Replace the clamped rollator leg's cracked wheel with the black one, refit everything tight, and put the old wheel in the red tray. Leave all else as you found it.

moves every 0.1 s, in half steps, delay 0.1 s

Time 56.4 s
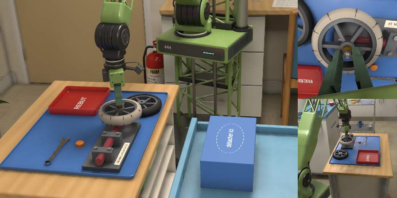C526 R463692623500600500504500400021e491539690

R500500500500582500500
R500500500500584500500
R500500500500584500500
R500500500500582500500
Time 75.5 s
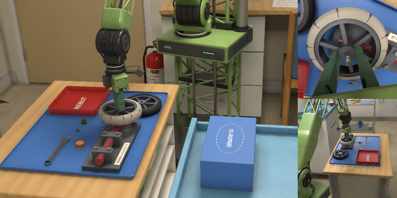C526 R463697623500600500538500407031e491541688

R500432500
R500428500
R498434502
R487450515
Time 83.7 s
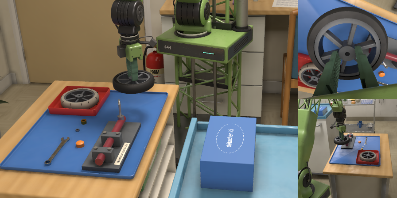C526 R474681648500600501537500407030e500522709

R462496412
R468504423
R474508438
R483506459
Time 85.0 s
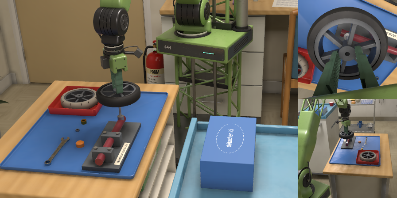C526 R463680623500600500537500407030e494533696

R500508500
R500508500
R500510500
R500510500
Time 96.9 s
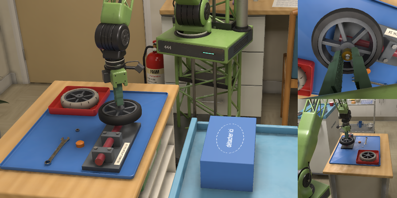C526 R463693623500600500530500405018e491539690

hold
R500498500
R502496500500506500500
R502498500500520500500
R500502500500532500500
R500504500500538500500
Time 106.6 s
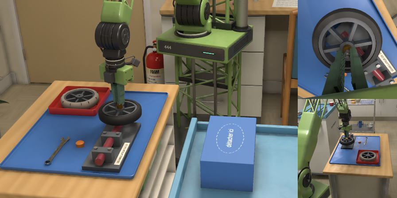C526 R463692623500600500575500434012e492539691

R500502500500582500500
R500502500500584500500
R500502500500582500500
R500502500500582500500
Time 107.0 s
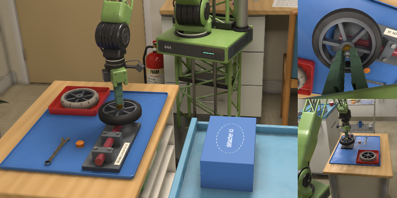C526 R463692623500600500523500403012e492539691

R500502500500582500500
R500502500500582500500
R500502500500582500500
R500502500500582500500
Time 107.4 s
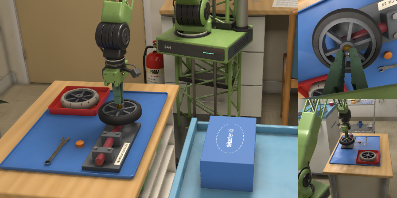C526 R463692623500600500462500407012e492539690

R500502500500582498500
R500502500500580498500
R500502500500580500500
R500502500500582500500
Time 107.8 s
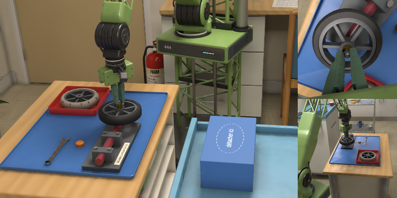C526 R463692623500600500416500446012e492539690

R500502500500582500500
R500502500500582500500
R500502500500582500500
R500502500500582500500
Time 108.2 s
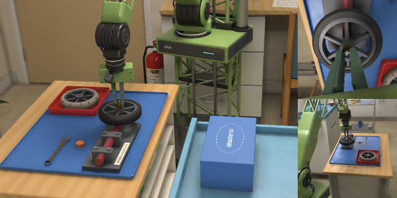C526 R463692623500600500400500505012e492539690

R500502500500582500500
R500502500500582500500
R500502500500580500500
R500502500500580500500
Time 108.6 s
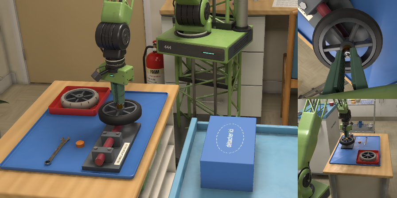C526 R463692623500600500427500568012e492539690

R500502500500582500500
R500502500500582500500
R500502500500582500500
R500502500500582500500
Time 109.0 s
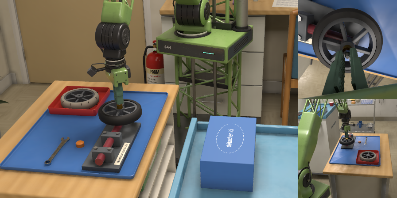C526 R463692623500600500480500598012e492539690

R500502500500582500500
R500502500500582500500
R500502500500582500500
R500502500498580500500
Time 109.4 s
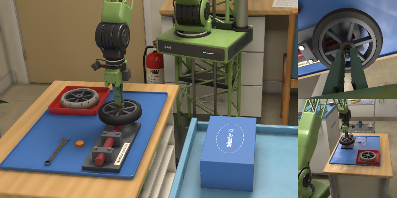C526 R463692623500600500533500594012e492539690

R500502500498580500500
R500502500500582500500
R500502500500582500500
R500502500500582500500
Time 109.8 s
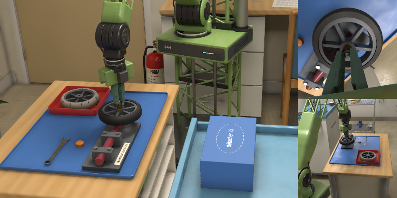C526 R463692623500600500582500558012e492539690

R500502500500582498500
R500502500500582500500
R500502500500572500500
R500502500500540500500
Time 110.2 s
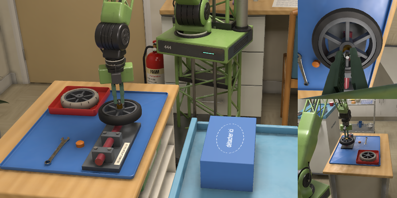C526 R463692623500600500600500493012e492539690

R500502500500512500500
hold
hold
R500502500500498500508
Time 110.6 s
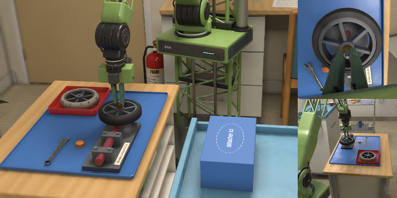C526 R463692623500600500598500481012e492539690

hold
hold
hold
R500498500500490500500
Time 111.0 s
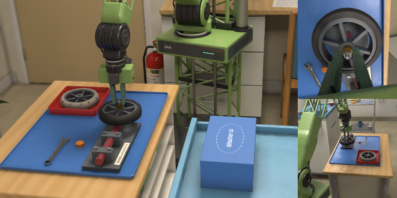C526 R463693623500600500598500482021e492539690

R500500500500458500500
R500500500500430500500
R500500500500420500500
R500500500500418500500
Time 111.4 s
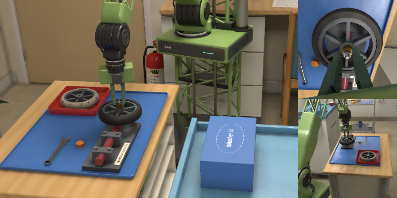C526 R463693623500600500598500518021e492539690

R500500500500418500500
R500500500500418500500
R500500500500418500500
R500500500500418500500
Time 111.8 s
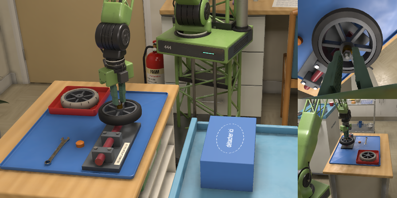C526 R463692623500600500570500572021e492539690

R500500500500418500500
R500500500500418500500
R500500500500418500500
R500500500500416500500
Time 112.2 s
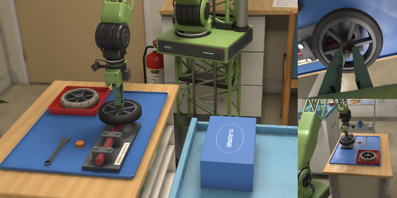C526 R463693623500600500515500599021e492539690

R500500500500416500500
R500500500500418500500
R500500500500418500500
R500500500500418500500
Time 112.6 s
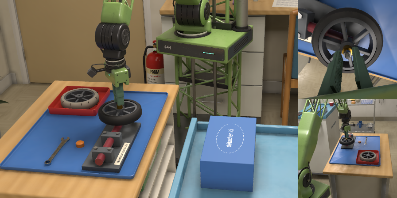C526 R463692623500600500447500585021e492539690

R500500500500418500500
R500500500500418500500
R500500500500418500500
R500500500500418500500
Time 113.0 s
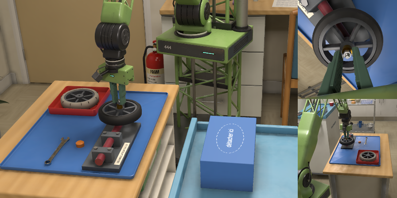C526 R463692623500600500411500545021e492539690

R500500500500418502500
R500500500500418502500
R500500500500418500500
R500500500500418500500
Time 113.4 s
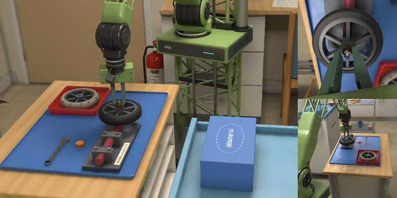C526 R463692623500600500401500485021e492539690

R500500500500418500500
R500500500500418500500
R498500500500418500500
R500500500500418500500
